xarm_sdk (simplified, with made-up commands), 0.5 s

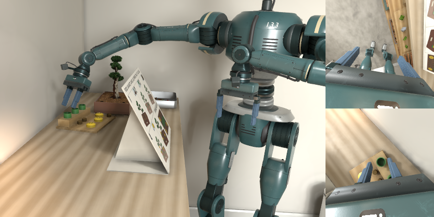R 496 -623 956, 50 3 -86, 7 -100 0, 44. L 361 59 1019, 0 0 -100, 0 -100 0, 110. Base. Camera 1340 447 1317, -79 -55 -26, -58 81 5
right.set_servo_cartesian([496.0, -622.6, 955.8, 179.9, -30.3, 3.9])
right.set_gripper_position(338)
left.set_servo_cartesian([360.5, 58.6, 1019.2, -180.0, 0.0, 0.0])
left.set_gripper_position(850)
base.move(0.0, 0.0, 0.0)

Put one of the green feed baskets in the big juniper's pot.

right.set_servo_cartesian([504.5, -624.6, 939.8, 179.9, -30.2, 4.0])
